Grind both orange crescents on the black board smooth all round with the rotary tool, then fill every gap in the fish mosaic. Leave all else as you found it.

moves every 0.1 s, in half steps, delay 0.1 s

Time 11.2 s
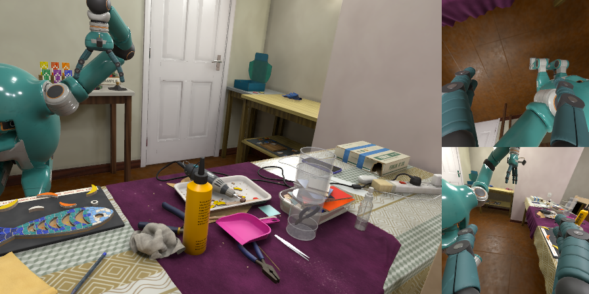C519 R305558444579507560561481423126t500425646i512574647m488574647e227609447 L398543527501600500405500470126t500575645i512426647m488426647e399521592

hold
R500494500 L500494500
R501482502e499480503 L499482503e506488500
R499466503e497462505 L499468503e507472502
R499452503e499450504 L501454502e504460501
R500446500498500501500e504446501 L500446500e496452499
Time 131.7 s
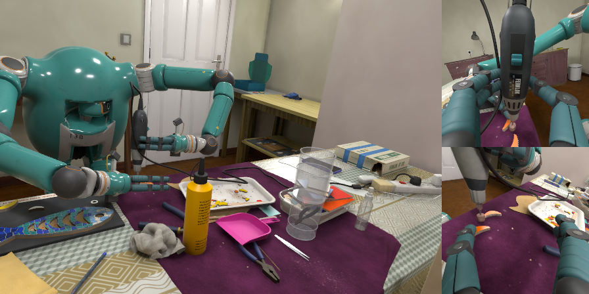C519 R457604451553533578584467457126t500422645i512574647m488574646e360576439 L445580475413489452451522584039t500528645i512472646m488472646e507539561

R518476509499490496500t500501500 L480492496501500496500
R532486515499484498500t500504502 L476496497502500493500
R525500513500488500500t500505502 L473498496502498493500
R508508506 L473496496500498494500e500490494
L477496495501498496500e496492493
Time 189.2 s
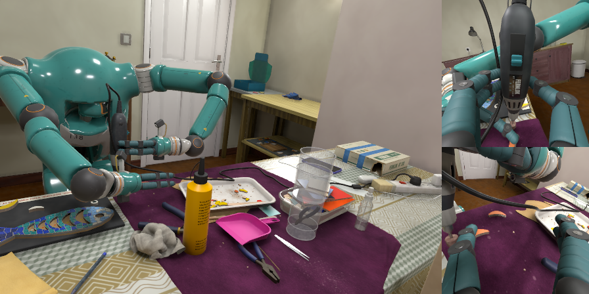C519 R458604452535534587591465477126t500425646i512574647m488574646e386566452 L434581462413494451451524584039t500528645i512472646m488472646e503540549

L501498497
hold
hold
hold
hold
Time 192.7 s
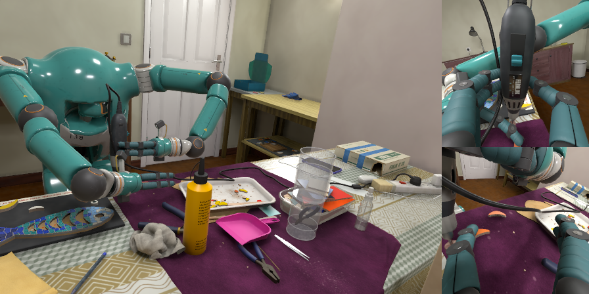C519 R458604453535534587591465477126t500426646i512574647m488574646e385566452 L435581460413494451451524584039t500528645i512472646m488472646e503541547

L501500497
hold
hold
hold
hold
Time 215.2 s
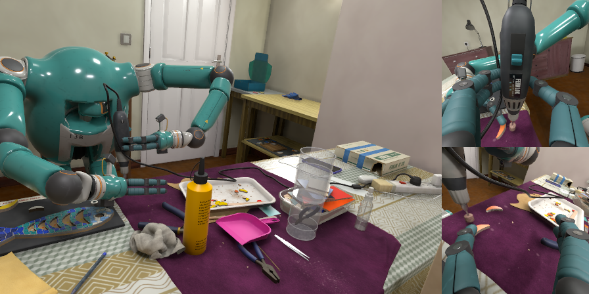C519 R455605446551533580585468459126t500425645i512574647m488574646e367583446 L435581471413501450452524584039t500528645i512472646m488472646e505535557

R501504502 L496460506
R501494502 L497442505
R501482502 L503432501503500501500
R501472502496504495500t500499500 L509438497505500503500e494462515
R497474505496520499500t500501501 L520458489510500505500e492466503
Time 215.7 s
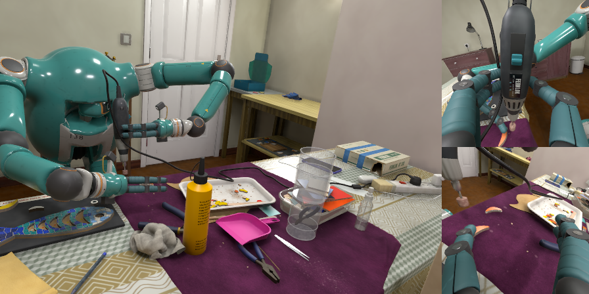C519 R455603447552534579585466459126t500423645i512574647m488574646e366584446 L434570472414501450451523584039t500528645i512472646m488472646e505529562

R493484511497534503500t500502501 L528482484516500505500
R488492515497544503500 L532496481519500506500
R489492516495552504500 L537498479522500508500
R485496520495558504500 L541502478523500507500
R487496523498560501500 L542502475524500509500
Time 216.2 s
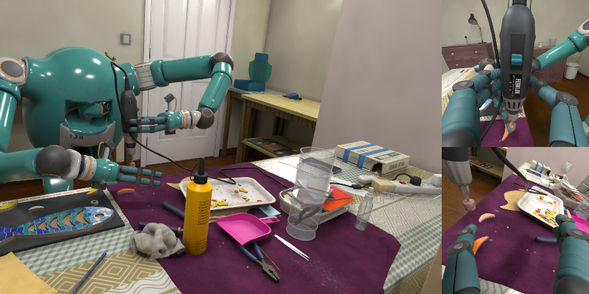C519 R454599449573539556568466436126t500425645i512574647m488574646e347597447 L442565468414505450451508587039t500528645i512472646m488472646e504523560

R487496525499562498500 L542502475524500509500
R489496525501560496500 L542502475523500507500
R489498525500558494500 L539504479523500507500
R491500522500558494500 L532510481519500506500
R492502520501558491500 L523518486514500504500
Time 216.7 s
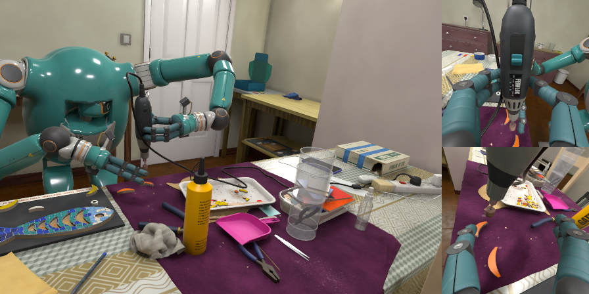C519 R451599454591539509524464410126t500425645i512574647m488574646e332609455 L453566461413510452451485586039t500528645i512472646m488472646e502522554

R492506515501554489500 L510526492509500501500
R492508513499546492500 L501534496
R494510506499528496500 L493538498501500502500
R498512501 L494538500e499518484
L494528500
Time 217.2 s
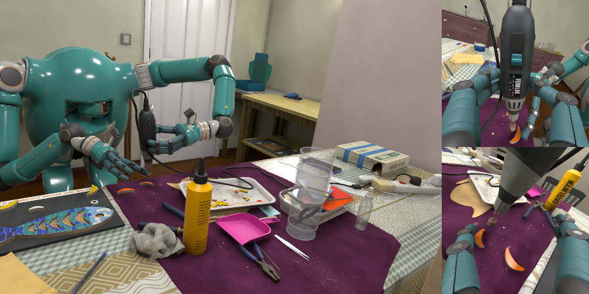C519 R449600457589533470482465408126t500425645i512574647m488574646e337624480 L456574459413512453451477584039t500528645i512472646m488472646e501526549

L494518500
L496508501
hold
L500498500
hold
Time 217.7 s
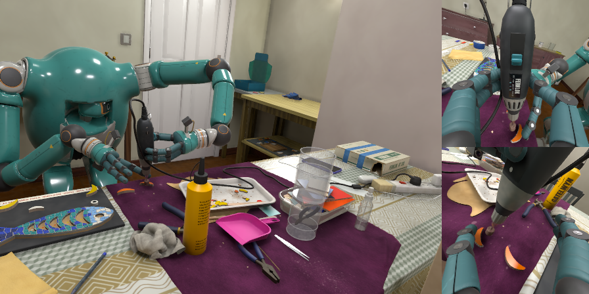C519 R449601457589533469482464408126t500425645i512574647m488574646e337625480 L454579459413512453452477584039t500528645i512472646m488472646e501528547

hold
hold
L499498503
hold
hold
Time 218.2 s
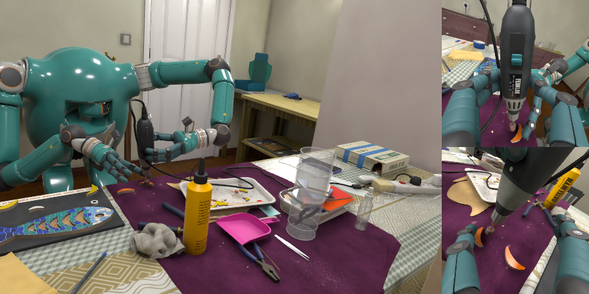C519 R449601457589533469482464408126t500425645i512574647m488574646e337625480 L454579459413512453452477584039t500528645i512472646m488472646e501528547

hold
hold
hold
hold
hold
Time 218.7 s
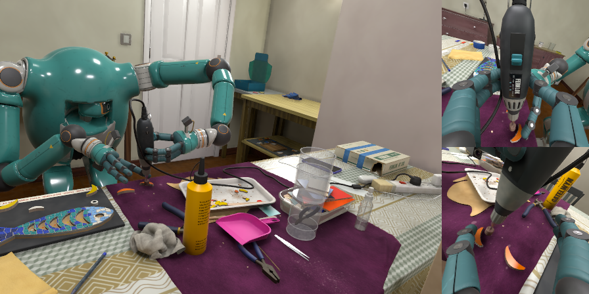C519 R449601457589533469482464408126t500425645i512574647m488574646e337625480 L454579459413512453451477584039t500528645i512472646m488472646e501528547

hold
hold
hold
hold
hold
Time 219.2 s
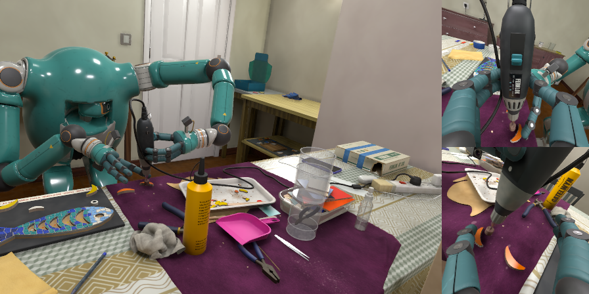C519 R449601457589533469482464408126t500425645i512574647m488574646e337625480 L454579459413512453451477584039t500528645i512472646m488472646e501528547

hold
hold
hold
hold
hold
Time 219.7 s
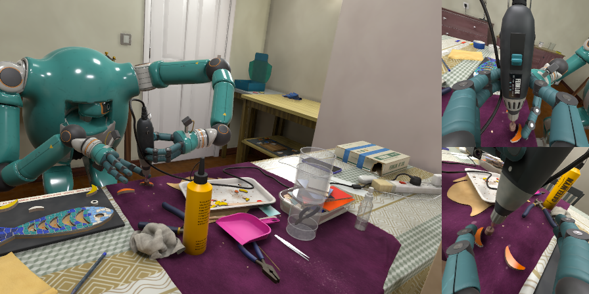C519 R449601457589533469482464408126t500425645i512574647m488574646e337625480 L454579459413512453451477584039t500528645i512472646m488472646e501528547

hold
hold
hold
hold
hold
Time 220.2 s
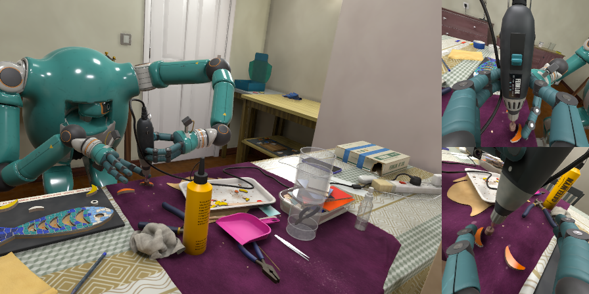C519 R449601457589533469482464408126t500425645i512574647m488574646e337625480 L454579459413512453451477584039t500528645i512472646m488472646e501528547

hold
hold
hold
hold
hold
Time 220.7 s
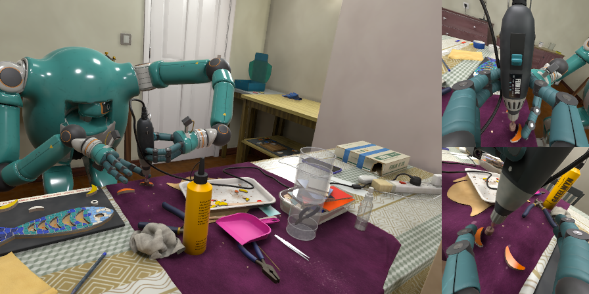C519 R449601457589533469482464408126t500425645i512574647m488574646e337625480 L454579459413512453451477584039t500528645i512472646m488472646e501528547

hold
hold
hold
hold
hold
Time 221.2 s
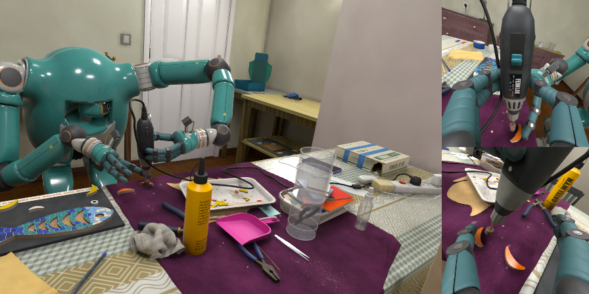C519 R449601457589533469482464408126t500425645i512574647m488574646e337625480 L454579459413512453451477584039t500528645i512472646m488472646e501528547

hold
hold
hold
hold
hold
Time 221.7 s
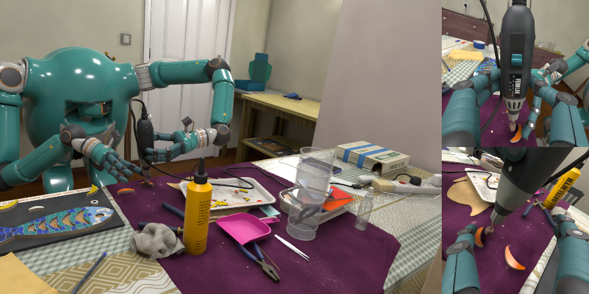C519 R449601457589533469482464408126t500425645i512574647m488574646e337625480 L454579459413512453451477584039t500528645i512472646m488472646e501528547

hold
hold
hold
hold
hold
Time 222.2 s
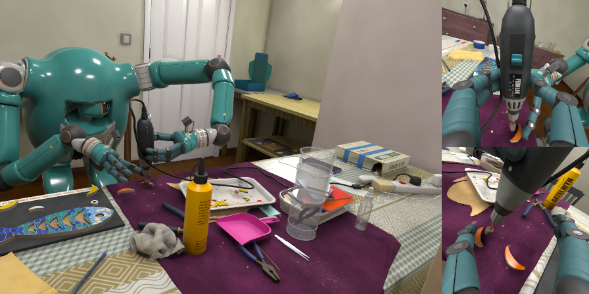C519 R449601457589533469482464408126t500425645i512574647m488574646e337625480 L454579459413512453451477584039t500528645i512472646m488472646e501528547

hold
hold
hold
hold
R499504498
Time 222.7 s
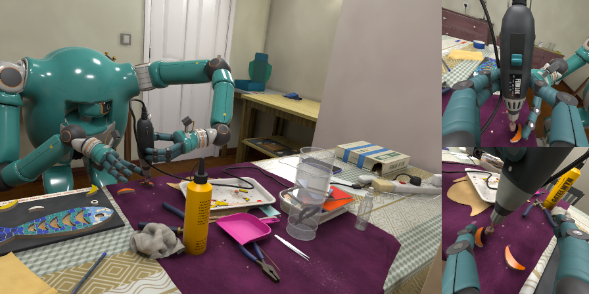C519 R449601457589533469482464408126t500425645i512574647m488574646e337625480 L454579459413512453451477584039t500528645i512472646m488472646e501528547

R499508496
R498512494
R498514494
R497514497
R497512497
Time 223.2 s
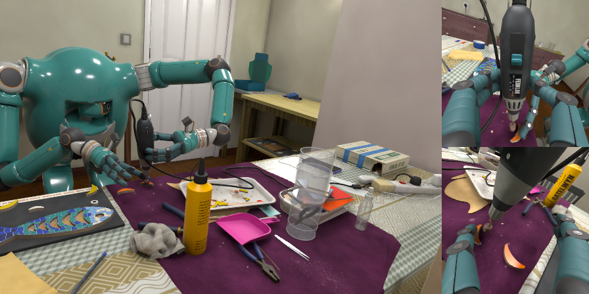C519 R449604456589533469482464408126t500425645i512574647m488574646e335625481 L454579459413512453451477584039t500528645i512472646m488472646e501528547

R497514497
R497518497
R497520497
R497522497
hold
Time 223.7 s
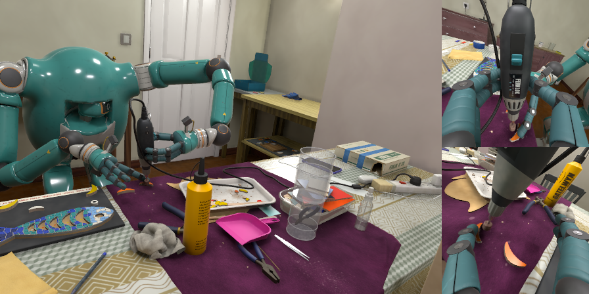C519 R448605456590532470481466408126t500427646i512574647m488574646e333625482 L454579459413512453451477584039t500528645i512472646m488472646e501528547

Rt500497499
hold
Rt500496498
Rt500495498
hold
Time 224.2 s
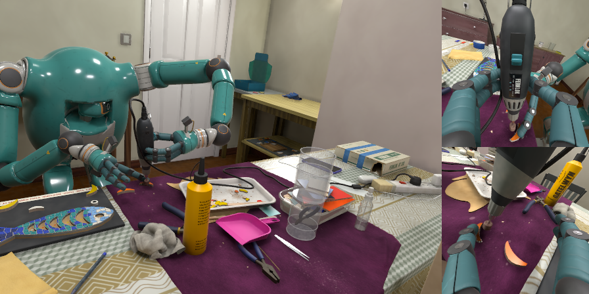C519 R448605456590532470481467407126t500427646i512574647m488574646e333626482 L454579459413512453451477584039t500528645i512472646m488472646e501528547

Rt500495498
Rt500495498
Rt500495497
Rt500494497
hold
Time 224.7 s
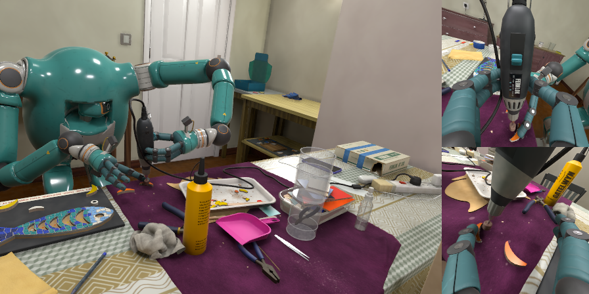C519 R448605456590531470481468407126t500426646i512574647m488574646e333626482 L454579459413512453451477584039t500528645i512472646m488472646e501528547

hold
hold
Rt500494498
hold
Rt500493497
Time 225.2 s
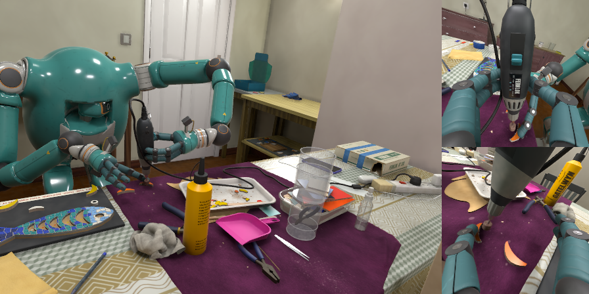C519 R448605455590531470480468407126t500426646i512574647m488574646e333626482 L454579459413512453451477584039t500528645i512472646m488472646e501528547

hold
hold
hold
hold
hold
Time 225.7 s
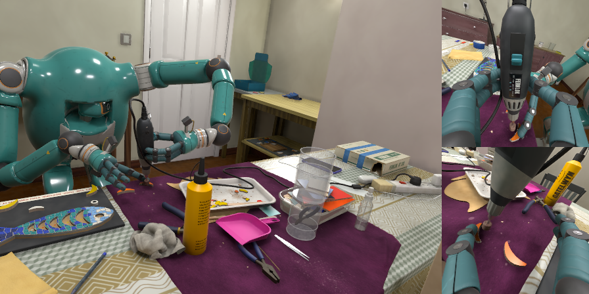C519 R448605455590531470480468407126t500425646i512574647m488574646e333626482 L454579459413512453451477584039t500528645i512472646m488472646e501528547

Rt500493497
hold
hold
hold
hold
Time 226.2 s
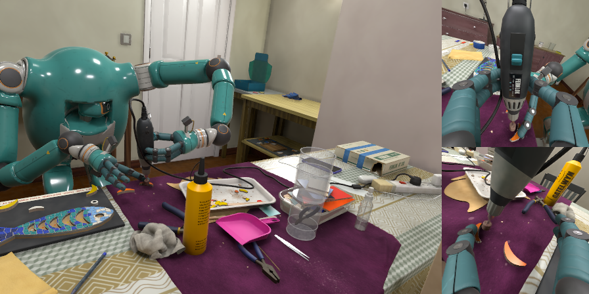C519 R448605455590531470480467407126t500425646i512574647m488574646e333626482 L454579459413512453451477584039t500528645i512472646m488472646e501528547

hold
hold
hold
L494500496
L489502493
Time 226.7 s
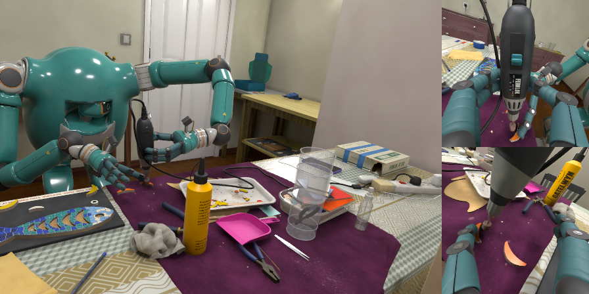C519 R448605455590531470480467407126t500425646i512574647m488574646e333626482 L454579459413512453451477584039t500528645i512472646m488472646e501528547

L482506489
L477508489
L479508494
L488506502
L496502506
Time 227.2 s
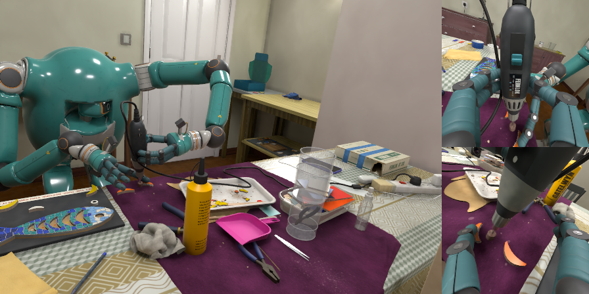C519 R448605455590531470480468407126t500425646i512574647m488574646e333626482 L450580457412512453452477584039t500528645i512472646m488472646e500529545

L499500509
L501498508
L503498508
L502498506
L502498506
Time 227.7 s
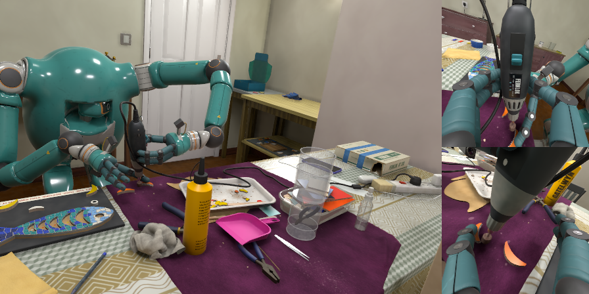C519 R448605455590531470480467408126t500425646i512574647m488574646e333626482 L449581459413512453451477584039t500528645i512472646m488472646e501529547

Rt500493497
Rt500494497 L503498501
L503500501
hold
Rt500496498
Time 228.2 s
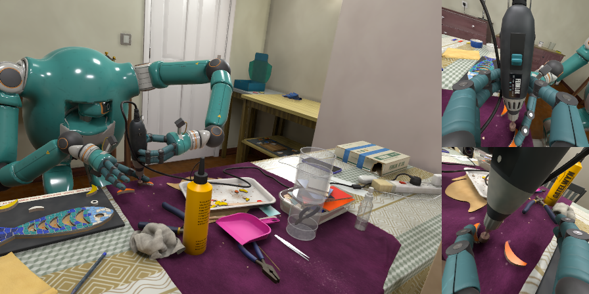C519 R448605456590532470481468407126t500423645i512574647m488574646e333626482 L449581460413512453451477584039t500528645i512472646m488472646e501529548

Rt500497498
hold
Rt500497499
Rt500497499
L500498500
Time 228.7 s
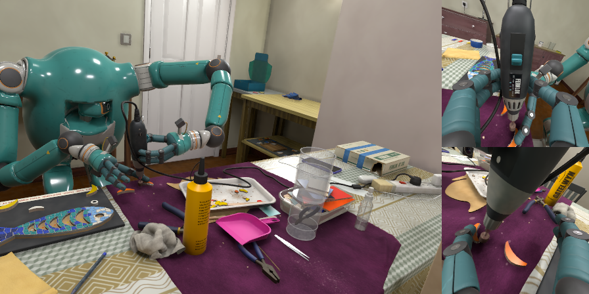C519 R448605456590532470481468407126t500423644i512574647m488574646e333626482 L449581460413512453451477584039t500528645i512472646m488472646e501529548

Rt500498499
L503498501
hold
Rt500498500
L502500499
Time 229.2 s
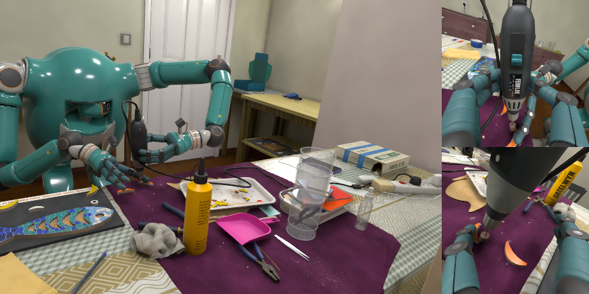C519 R448605456590532470481468407126t500424645i512574647m488574646e333626482 L450581461413512453451477584039t500528645i512472646m488472646e501529548

hold
Rt500499499 L503500501
L503498501
hold
L502498499
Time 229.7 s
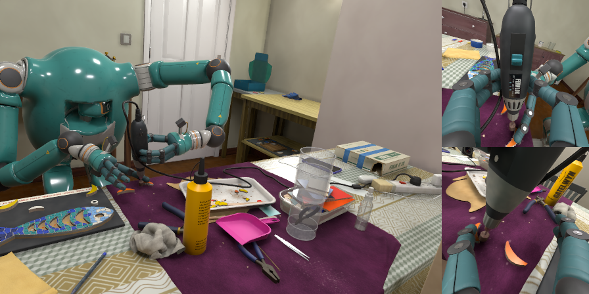C519 R448605456590532471481468407126t500424645i512574647m488574646e333626482 L450581461413512453451477584039t500528645i512472646m488472646e501529548

hold
L504500501
hold
hold
hold
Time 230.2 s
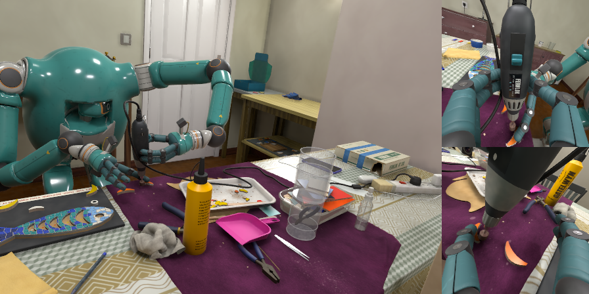C519 R448605456590532471481468407126t500424645i512574647m488574646e333626482 L451581461413512453452477584039t500528645i512472646m488472646e501529548

Rt500499500 L502498499
hold
L503498501
L503500501
hold
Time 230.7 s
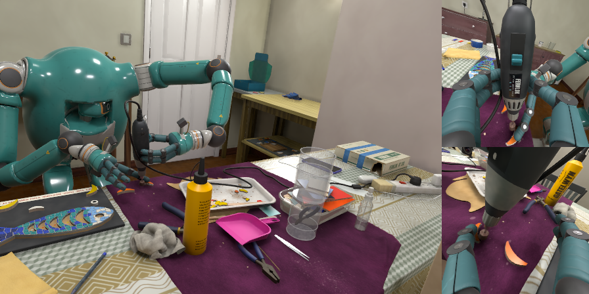C519 R448605456590532471481468407126t500425646i512574647m488574646e333626482 L451581461413512453451477584039t500528645i512472646m488472646e502529549

L504500499
hold
L503500501
hold
L503498501
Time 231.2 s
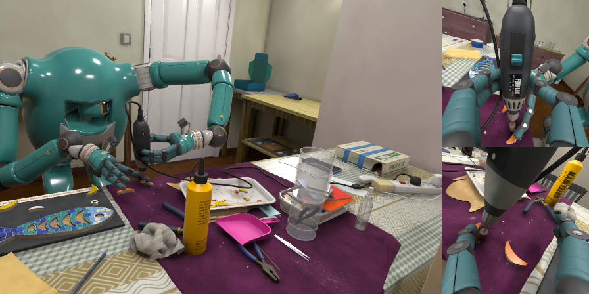C519 R448605456590532471481468407126t500425646i512574647m488574646e333626482 L451581461413512453451477584039t500528645i512472646m488472646e502529549

Rt500499499
L502498499
L502500499
L504500499
hold
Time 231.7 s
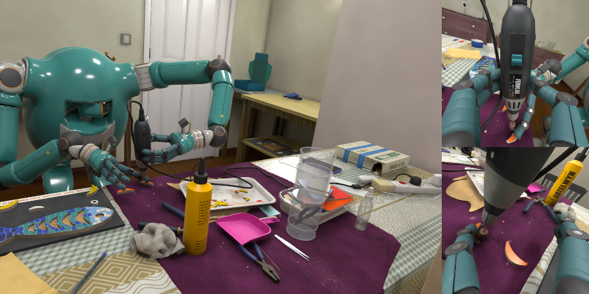C519 R448605456590532471481468407126t500425645i512574647m488574646e333626482 L452581462413512453451477584039t500528645i512472646m488472646e502529549

L503498501
hold
hold
Rt500498500 L502500499
L504500499
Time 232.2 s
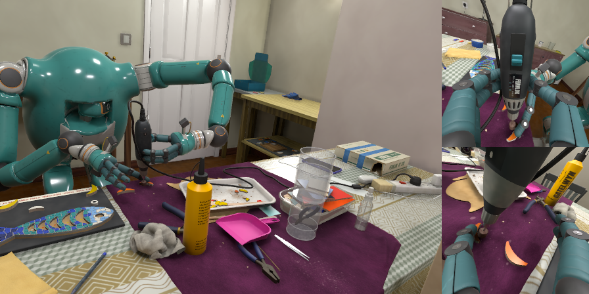C519 R448605456590532471481468407126t500425645i512574647m488574646e333626482 L452581462413512453451477584039t500528645i512472646m488472646e502529549

hold
L503498501
L503498501
hold
L504498499
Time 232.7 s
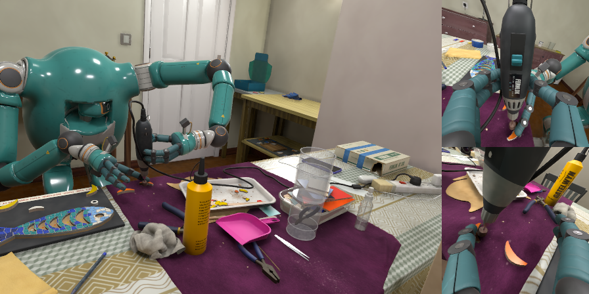C519 R448605456590532471481468407126t500425646i512574647m488574646e333626482 L453581462413512453451477584039t500528645i512472646m488472646e502529549

hold
Rt500499499
L502500499
Rt500498498 L504500501
hold
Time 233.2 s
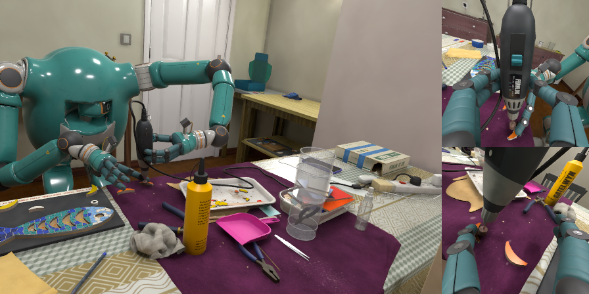C519 R448605456590532471481468407126t500425646i512574647m488574646e333626482 L453581462413512453452477584039t500528645i512472646m488472646e502529549

Rt500498499
hold
L502498499
L504498499
hold
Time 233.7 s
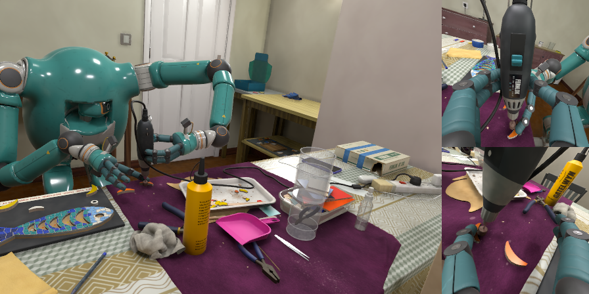C519 R448605456590532470481468407126t500425645i512574647m488574646e333626482 L454581462413512453452477584039t500528645i512472646m488472646e502529549

L502500499
Rt500498500
hold
hold
hold
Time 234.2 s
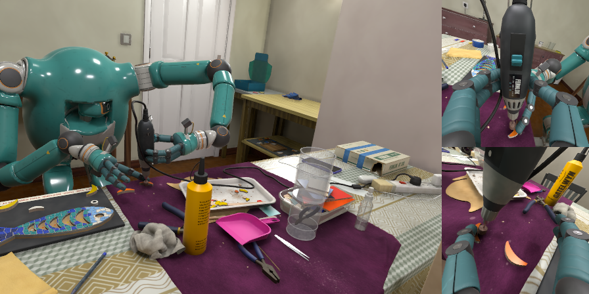C519 R448605456590532471481468407126t500425646i512574647m488574646e333626482 L454581462413512453451477584039t500528645i512472646m488472646e502529549

hold
hold
L502500499
hold
Rt500498499
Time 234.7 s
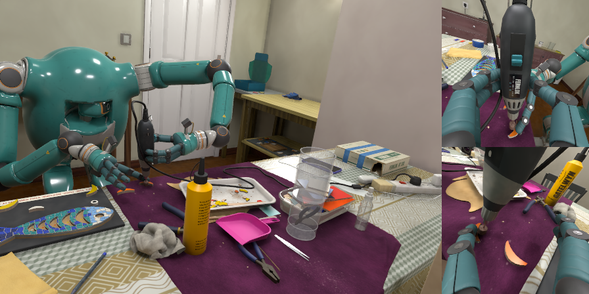C519 R448605456590532471481468407126t500425646i512574647m488574646e333626482 L454581462413512453451477584039t500528645i512472646m488472646e502529549

hold
hold
hold
hold
L502498499
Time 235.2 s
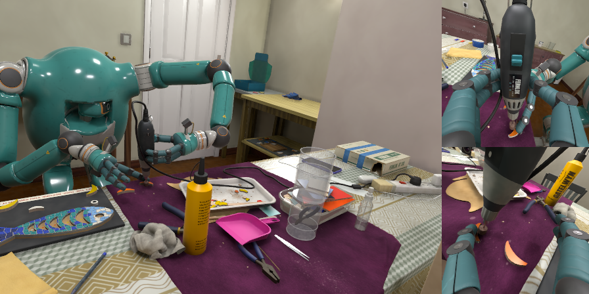C519 R448605456590532471481468407126t500425646i512574647m488574646e333626482 L454581462413512453451477584039t500528645i512472646m488472646e502529549

L504498499
Rt500498499
L503500501
L503500501
hold
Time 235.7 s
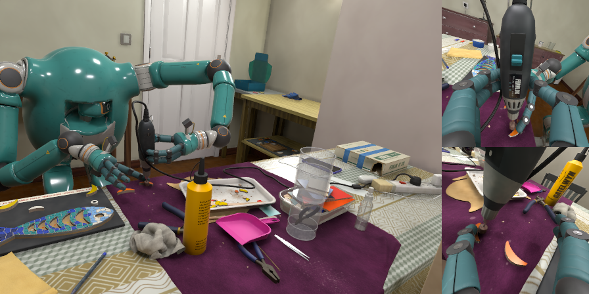C519 R448605456590532471481468407126t500425646i512574647m488574646e333626482 L455581462413512453451477584039t500528645i512472646m488472646e502529549

L504498499
hold
L502500499
L502500499
hold
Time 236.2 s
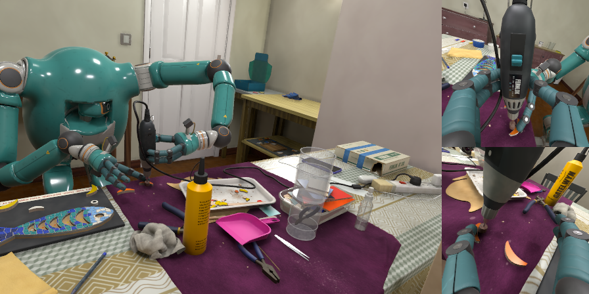C519 R448605456590532471481468407126t500425645i512574647m488574646e333626482 L455581462413512453451477584039t500528645i512472646m488472646e502529549

L504498499
hold
hold
L502500499
L504500501
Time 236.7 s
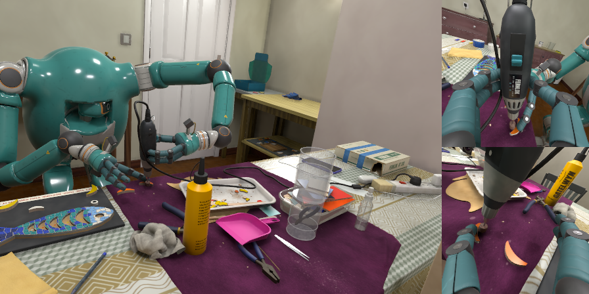C519 R448605456590532471481468407126t500425645i512574647m488574646e333626482 L455581462413512453452477584039t500528645i512472646m488472646e502529549

hold
hold
hold
Rt500497499 L504498499
hold
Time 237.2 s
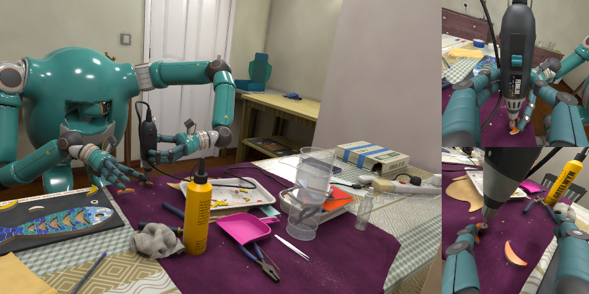C519 R448605456590532471481468407126t500425645i512574647m488574646e333626482 L456581462413512453452477584039t500528645i512472646m488472646e502530549

L504500499
hold
hold
L502498499
hold
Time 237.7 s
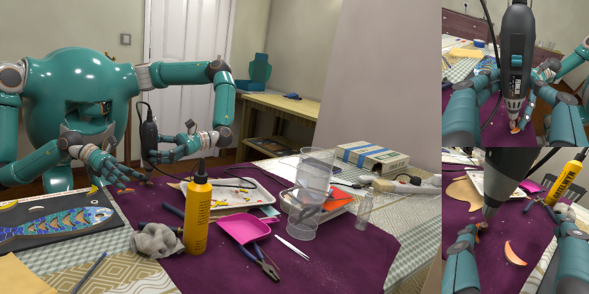C519 R448605456590532471481468407126t500425646i512574647m488574646e333626482 L456581462413512453451477584039t500528645i512472646m488472646e502530549

L504500499
Rt500498498
hold
L502498499
hold
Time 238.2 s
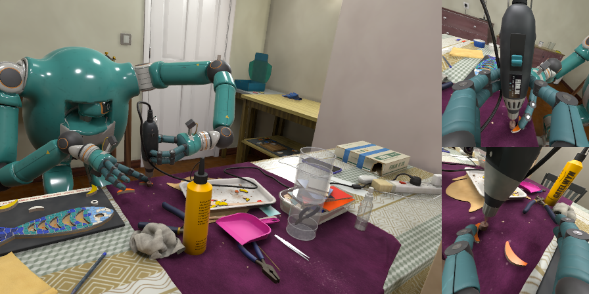C519 R448605456590532471481468407126t500425645i512574647m488574646e333626482 L457581462413512453451477584039t500528645i512472646m488472646e502530549

L504498499
Rt500498500
hold
L502500499
Rt500499500
